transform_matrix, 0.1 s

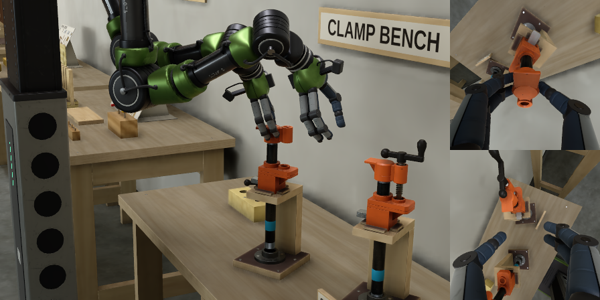R 408 -496 414, 33 -27 -91, -84 -52 -15, 61, tips 0 -40 146, 12 38 147, -12 38 147. L 405 -241 351, 27 -20 -94, 58 82 -1, 32, tips 0 27 144, 12 -22 147, -12 -21 147. Base. Camera -356 -1674 736, 39 88 -26, 91 -41 0
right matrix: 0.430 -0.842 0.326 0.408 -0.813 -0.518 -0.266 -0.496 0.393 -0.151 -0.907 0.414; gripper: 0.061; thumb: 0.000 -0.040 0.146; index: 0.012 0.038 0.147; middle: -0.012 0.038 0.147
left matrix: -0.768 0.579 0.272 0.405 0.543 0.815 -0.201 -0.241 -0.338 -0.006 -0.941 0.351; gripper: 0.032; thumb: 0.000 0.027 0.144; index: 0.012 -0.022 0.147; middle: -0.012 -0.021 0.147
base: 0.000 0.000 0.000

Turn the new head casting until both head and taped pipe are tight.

right matrix: 0.430 -0.842 0.326 0.408 -0.813 -0.518 -0.267 -0.495 0.394 -0.150 -0.907 0.414; index: 0.012 0.039 0.147; middle: -0.012 0.039 0.147
left matrix: -0.648 0.724 0.236 0.405 0.679 0.690 -0.252 -0.240 -0.345 -0.003 -0.939 0.359; gripper: 0.017; thumb: 0.000 -0.002 0.132; index: 0.012 0.006 0.135; middle: -0.012 0.006 0.135
